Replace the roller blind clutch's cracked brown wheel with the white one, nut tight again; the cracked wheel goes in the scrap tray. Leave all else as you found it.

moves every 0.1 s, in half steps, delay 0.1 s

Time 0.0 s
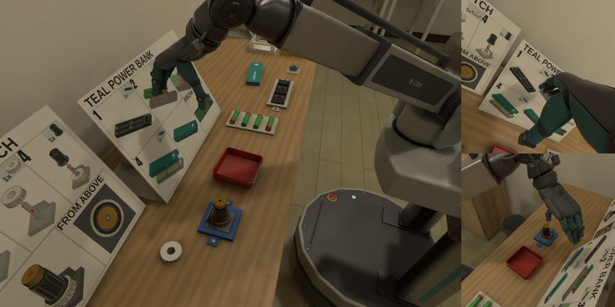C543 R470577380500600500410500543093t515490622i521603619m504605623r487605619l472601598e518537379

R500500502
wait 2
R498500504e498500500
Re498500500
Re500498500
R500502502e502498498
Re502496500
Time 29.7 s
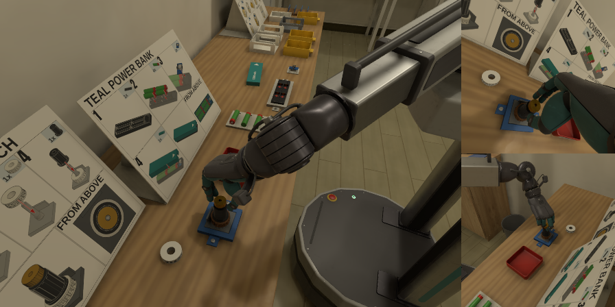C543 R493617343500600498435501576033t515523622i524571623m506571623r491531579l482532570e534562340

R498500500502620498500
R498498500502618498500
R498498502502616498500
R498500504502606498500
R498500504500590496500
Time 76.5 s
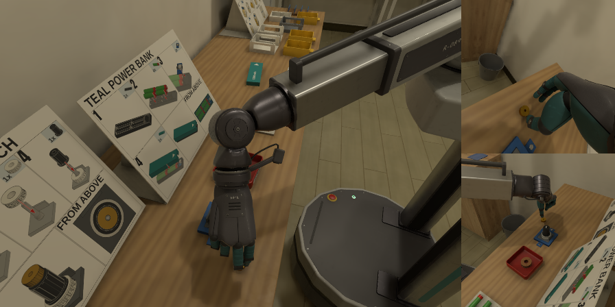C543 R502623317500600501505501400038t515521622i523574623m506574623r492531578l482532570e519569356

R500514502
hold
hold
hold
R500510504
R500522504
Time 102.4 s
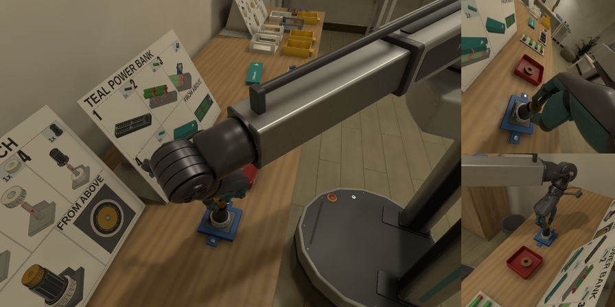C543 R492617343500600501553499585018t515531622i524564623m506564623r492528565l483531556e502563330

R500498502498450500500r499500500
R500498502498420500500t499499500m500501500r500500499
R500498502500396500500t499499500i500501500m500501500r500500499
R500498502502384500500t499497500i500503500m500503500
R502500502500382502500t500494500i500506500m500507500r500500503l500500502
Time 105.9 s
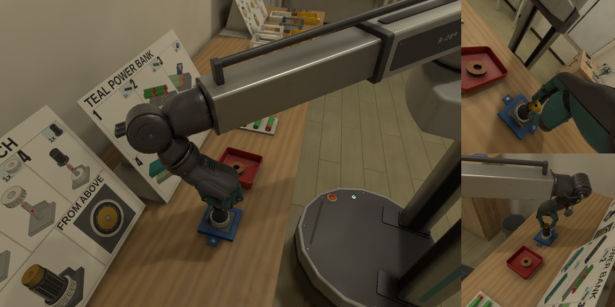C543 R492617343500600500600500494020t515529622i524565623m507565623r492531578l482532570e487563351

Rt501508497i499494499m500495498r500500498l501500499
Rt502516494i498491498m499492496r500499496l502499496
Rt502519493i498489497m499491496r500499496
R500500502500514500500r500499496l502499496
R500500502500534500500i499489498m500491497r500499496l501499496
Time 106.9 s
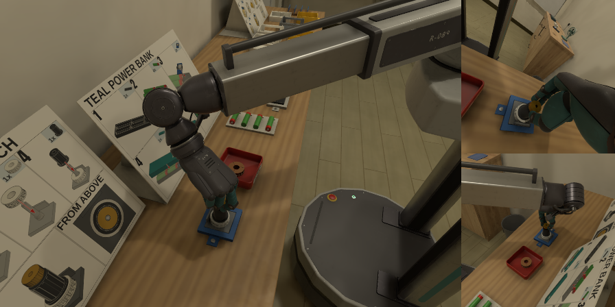C543 R492617343500600501566500425017t514530621i525562623m506563623r492529569l484530560e494563369

R500502502498624500500
R500502504498624500500r500500496l500501499
R500502504500622502500
R502502502500622504500
R502500502500624504500
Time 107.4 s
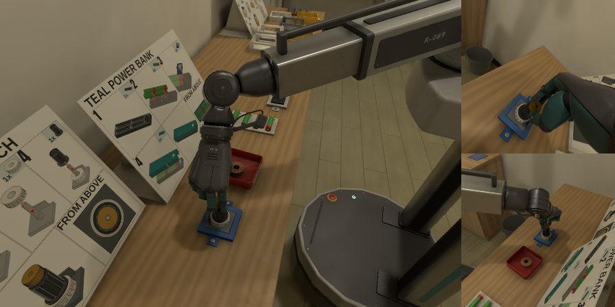C543 R492617343501600501462501407017t514530621i525562623m506563623r492528565l483531557e522562378

R502500502500616504500t505519493r500501497l501500500
R502500502500606504500
R502500502500600504500
R500500500500598502500
R500500500500598502500
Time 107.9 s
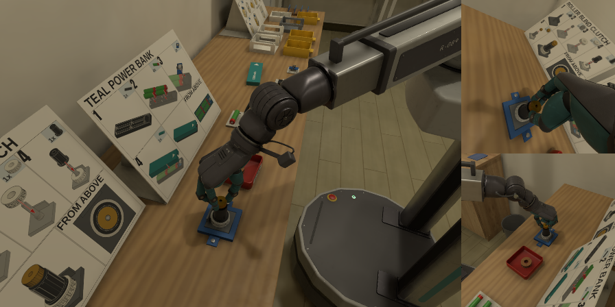C543 R492617343501600499402501479017t515530621i525562623m506563623r493529564l483531556e540562365

R500502500502606502500
R498502500502616502500
R498500500502622500500
R498500500502622500500
R498500500504624500500
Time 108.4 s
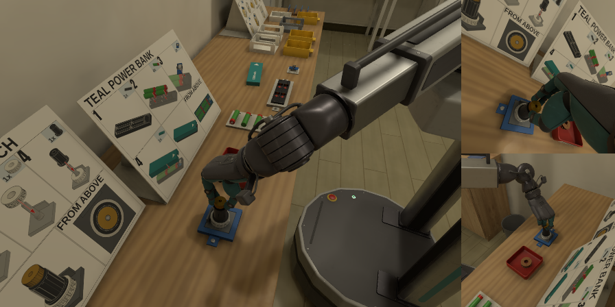C543 R492617343499600498431501572017t515530621i525562623m506563623r493529564l483531556e534563341

R498500500504624498500
R498500500502624498500
R498502500500622498500
R498500502500610498500
R496500502500592496500
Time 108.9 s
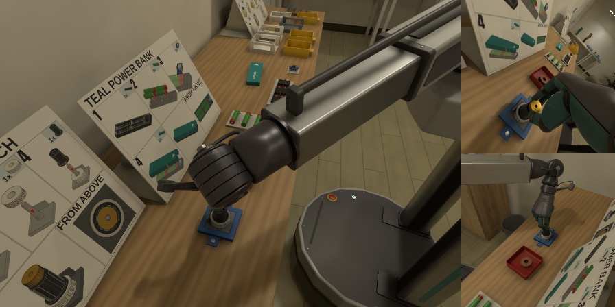C543 R492617343498600500531501595017t515530621i525562623m506563623r493529564l483531556e508563330

R496500502500558496500
R498500502500526498500
hold
hold
R498498502500498498500t503518494i498491498m500493497
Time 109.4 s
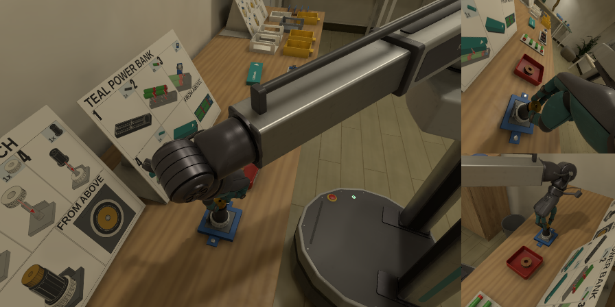C543 R492617343500600500555500584017t515530621i525562623m506563623r493529564l483531556e501564331

R498498502500492498500t502508498i499496499m500497499r500500499
R498498502500472500500t500499500i500501500m500501500r500500499l499500500
R500498502500448500500r499500500l499500500
R500500502500420500500m500501500r499500500l501500500
R500500502500398500500t499499500i500501500m500501500r501500500l501500500
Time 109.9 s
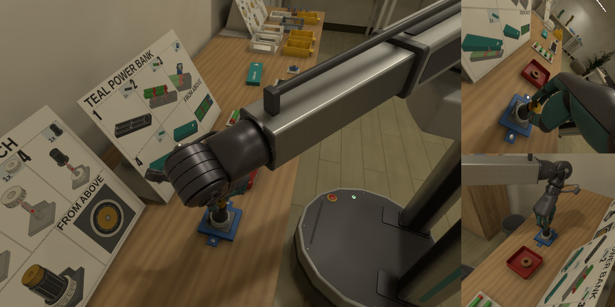C543 R492617343500600500522500597021t516528622i525564623m506564623r492529564l482531556e510563329

R500500502500386500500t499498500i500501500m500502500r501500500
R502498502500384502500t499494500i500506500m500506500r500500502l500500502
R502498502500384502500t500495500i499508500m500508500r499501507l500500505
R502498502500382502500t500498500i499506500r499500505l500501510
R500498502498384502500i499502500m500502500r499500503l499501507
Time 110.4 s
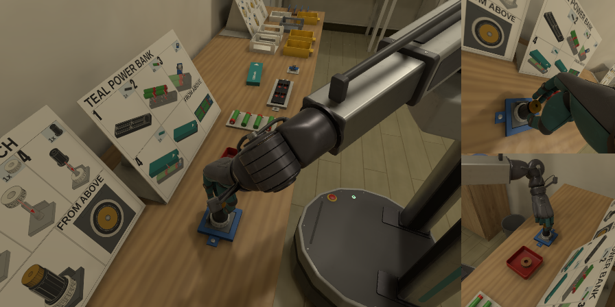C543 R492617343501600501427500569034t515523622i524572623m506573623r492529570l483531561e534563341

R500498502498384500500m500499500r499501507l500501505
R500500504498386502500r499502506
R500500504498388502500l500501502
R500498506498394502500r500501503l500501502
R498498506496400500500l500501504
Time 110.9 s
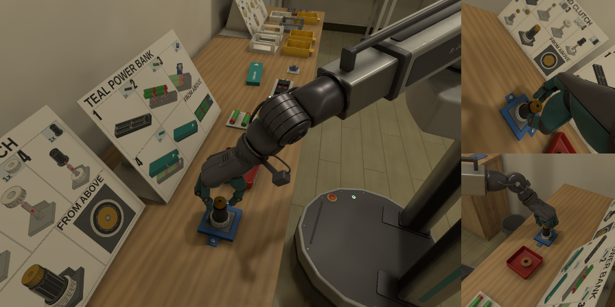C543 R493617342501600502403501475033t515524622i524572623m506572623r491531577l482532567e540562364

R498498506496402500500r500500501
R496498504496398500500l500500503
R496498502498394498500
R496498502498388498500
R498498502496386498500
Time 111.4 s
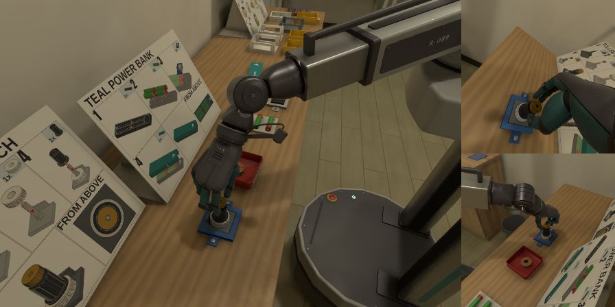C543 R492617343500600502462501407033t515524622i524572623m506572623r491531579l482532570e523562377

R498498504496384496500
R498498502498384496500
R496498502500382496500
R496498502500384498500
R498498502500384496500
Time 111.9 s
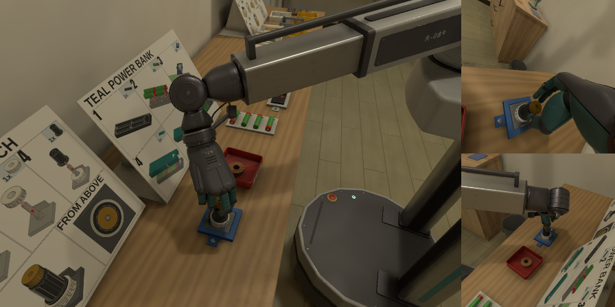C543 R492617343499600500562501421033t515524622i524572623m506572623r491531579l482532570e496563371

R500498502500388496500
R498498502502402496500
R498498500502426498500
R498498500502460498500
hold
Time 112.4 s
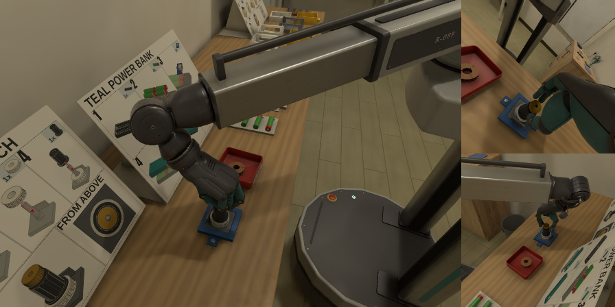C543 R492617343500600500599500484033t515524622i524572623m506572623r491531579l482532570e487563354

hold
Ri500497500m500498500
Rt500504500i500494500m500495500
Rt500508500i500493500m500492500
Rt500510500i500493499m500494500
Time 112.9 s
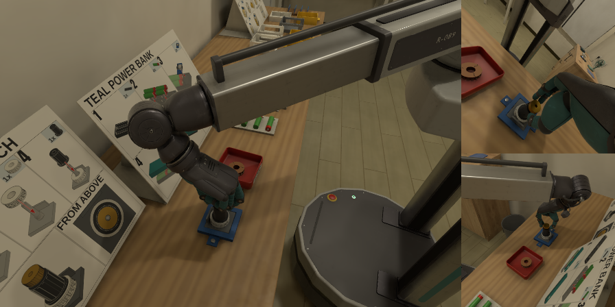C543 R492617343500600500599500484024t515527622i524566623m506567623r491531579l482532570e487563353

Rt500504500i500494499m500494500
Rt500502499i500497499m500498499
Rt501510496i499494499m500495497r500499497l501500498
Rt502518493i498491498m499492496r500499496l501499496
Rt502519493i498489498m499491497r500499496l502499496
R500500504500514500500t502519493i498488497r500499496l502499496
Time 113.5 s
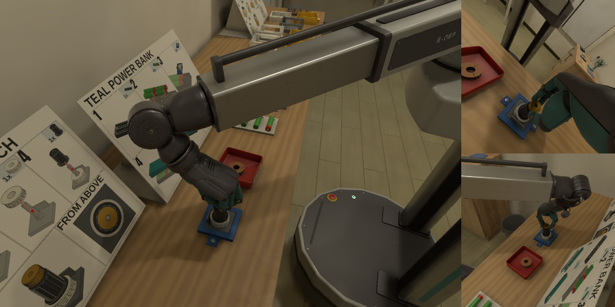C543 R492617343500600500599500484019t515530621i524564623m506563622r491531576l482531567e487564353

R500500504500534500500m500491497r500499496l502500496
R500502504498560500500r500499496l501499496
R500502502498580500500r500499496l501499496
R500502502500600502500r500499496l500499497
R500502502500612502500r500499496l500500498
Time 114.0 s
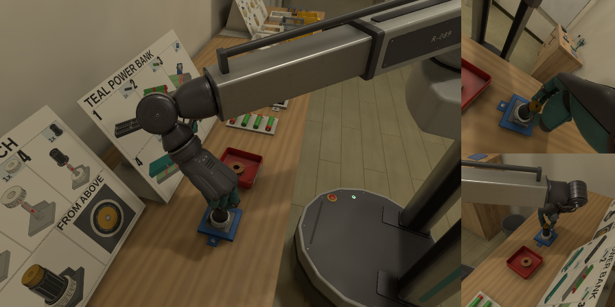C543 R492617343501600501580500440018t514530621i524563623m506563623r492529571l484530561e492563367

R500502504498620502500r500499496l500501498
R500502502498620502500r500499496
R502502502498622502500
R502502502498622502500t504519493r500500497l500501499
R502502504498620502500
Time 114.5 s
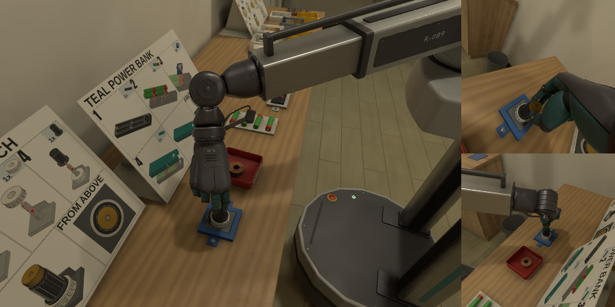C543 R492617343501600501485501401018t513530621i524563623m506563623r492528567l484531558e518563378

R500502504500616504500
R500500502500610504500
R502500500500602504500t505518493m500491496r500501498
R502500500500598502500
R500500500502598502500
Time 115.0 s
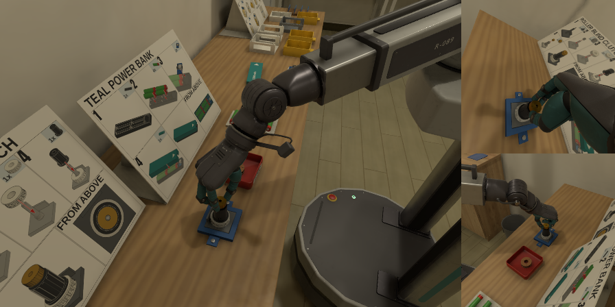C543 R492618343501600499409501458018t514530621i524563623m506563623r492528565l483531556e539562368

R500500500502600502500
R500500500502608502500
R498500500502614502500
R498500500502620500500
R498500500502622500500
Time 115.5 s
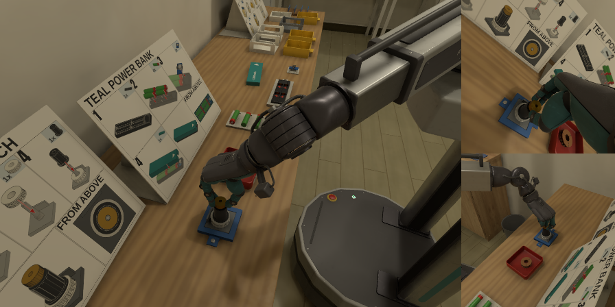C543 R492618343500600498414501550018t515530621i524563623m506563622r492529565l483531556e537563345

R498500500504622500500
R498500500502622498500
R498500500502622498500
R496500502502620498500
R496500502500606496500
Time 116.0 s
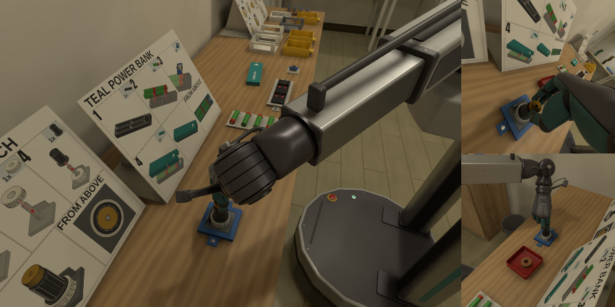C543 R492618343498600500505500600018t515530621i524563623m506563622r492529565l483531556e513564329

R498500502500586496500
R498498502500554498500
R498498502500524498500
hold
hold
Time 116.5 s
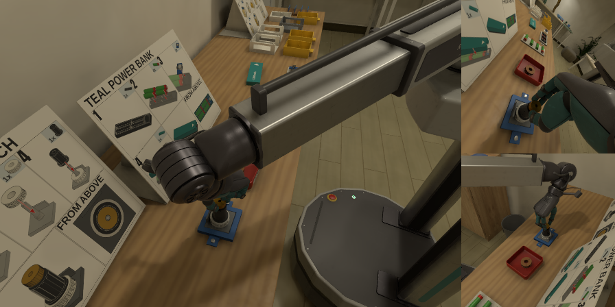C543 R492617343500600500555500584018t515530621i524563623m506563622r492529565l483531556e501564331

R500498502500496500500t504516495i498490498m500493497r500500498
R500498502500492500500t501507498i499496499m500497499r500500499
R498498502500476500500t499500500i500500499m500501500r500500501
R498498502500456500500t499500500i500501500r500500501
R500500502500428500500t500500499i500501500m500501500r500500499
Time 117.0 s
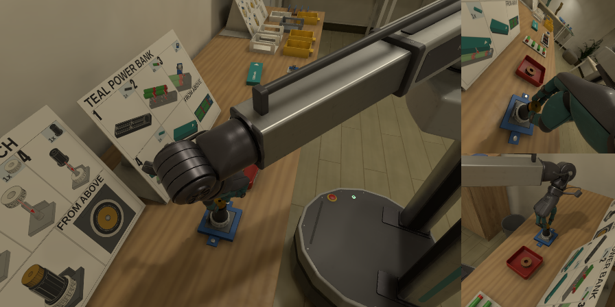C543 R492617343500600500544500590021t515529622i524565623m506564623r492529565l483531557e505563330

R500500502500408500500t500500499m500501500r500500499
R500500502500398500500t500498500i500501500m500502500
R500498500500396500500t500494500i500506500m500506500r500500502l500500502
R500498502500396502500m500507500r499501505l499500504
R502498502500396502500t500497501m500504500r499501505l499500509
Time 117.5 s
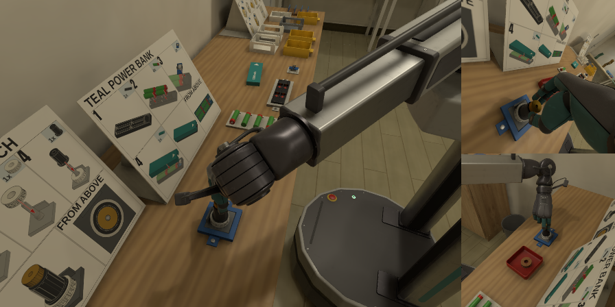C543 R492617343501600500462500593029t515525621i524569623m506569623r492529567l483531558e528563335

R502498502500396502500l500500506
R500500502498394500500r500501503l500501508
R500500502498396500500r500501503
R500498504498398502500r500501503l500501505
R500498504498408502500r500501503l500501504
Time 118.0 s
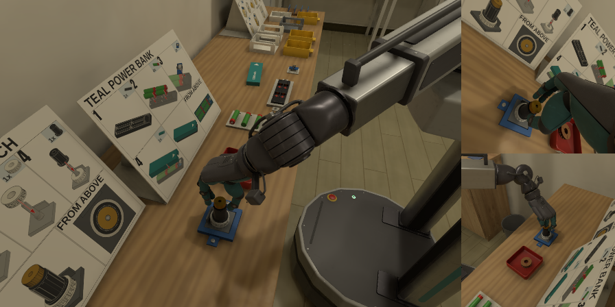C543 R492618342501600501403501524033t515523622i524571623m506572623r492531575l482532567e541562355

R500498504496424502500r500501503l500501502
R498498504496456502500l500500502
R498498504498484502500
hold
hold
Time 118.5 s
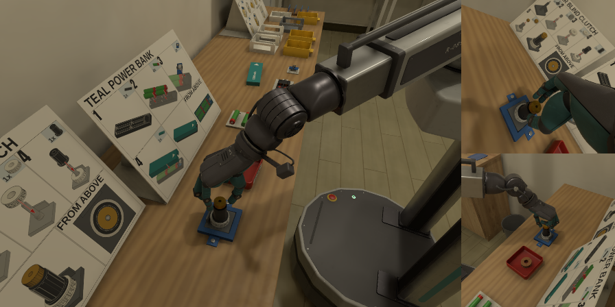C543 R492617343499600501402499479033t515523622i524571623m506572623r492532578l481532570e541562364

Rt500503500i500497500m500498500
Rt500506500i500493500m500495500
Rt500509500i500493500m500492500
Rt500505500i500493499m500495500
Rt500500499i500494499m500495500
Rt500506498i500496499m500498499
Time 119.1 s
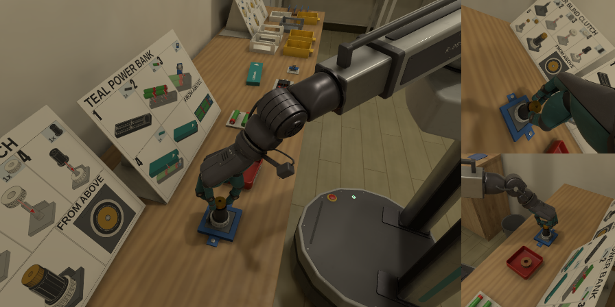C543 R492617343499600500402499480021t515528622i524563623m506564623r492532578l481532571e541562364

Rt502516495i499493499m500494498r500499496l501500497
Rt503525491i498490498m500491496l502499496
R500500502498502500500t503525490i498488497m500489495r500499496
R500500502498514498500t503525490i498487497m499487495r500499496l502500496
R498500502500532498500r500499496l502500496
R498502502500552500500r500499496l501499496
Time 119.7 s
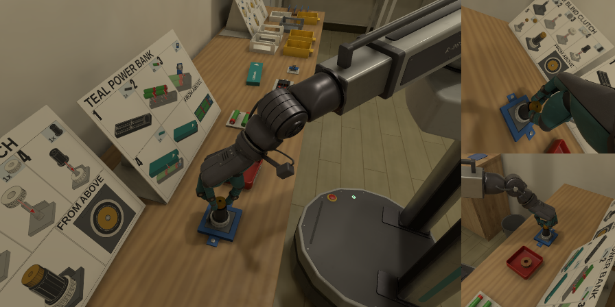C543 R492617343500600499401500487017t515531622i524561623m506564623r492530573l483531565e541562362

R500502502500564500500t502518493i498493498m500491496r500499496l501499496
R500502502500562500500t503520492i498492498m500490496r500499496l500499496
R498502502502554500500t503523491i498491497m500489495r500499496
R498502502502548500500t504525490i498489497m500487495r500499496l500500498
R498502502500542500500r500500496
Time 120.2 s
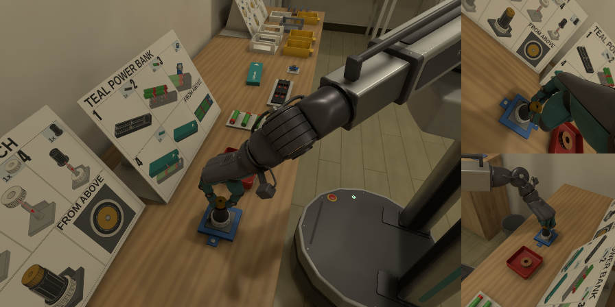C543 R492618342499600500407500537017t515531622i524561623m506564623r492529568l483530559e540563349

R500502502500540500500r500500496l501501499
R500502502500540498500l501501499
R500502502500540498500
R500502502500540498500
R500502502500540498500
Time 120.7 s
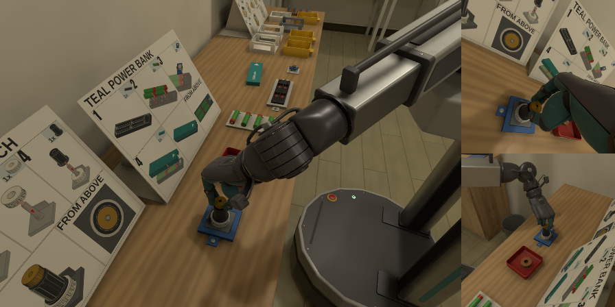C543 R492618343499600500427500568017t515531622i525561623m507565623r492529565l483531557e535563341

R500502502500540498500
R500502502500540500500
R500502502500538500500
R500502502500538498500
R500502502500540498500
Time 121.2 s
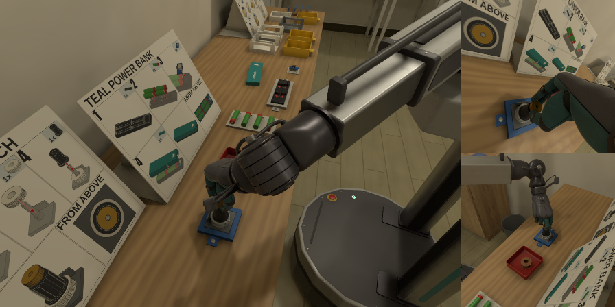C543 R492618343499600500455499589017t514531622i525561623m507565623r492529565l483531557e527563334

R500502502500540498500t506524490m498486494r499500498
R500502502500538498500
R500502502498530498500
R500502502498520498500
R500502502500516498500
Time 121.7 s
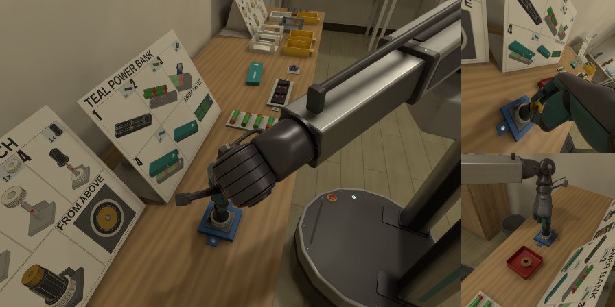C543 R492618343499600500485500599016t514531622i525561623m505564623r492528564l483531556e520563331

R500500502500498500500
hold
hold
R498500502
hold
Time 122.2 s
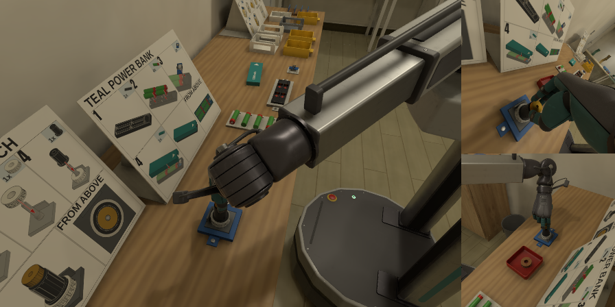C543 R492617343499600500485499599016t515531622i525561623m505564623r492528564l483531556e520563331

R500500502500502500500
R500500502500512500500
R500500502498526500500
R500500504498530500500t506524491i497488497m501486494l500500501
R500500504500526500500
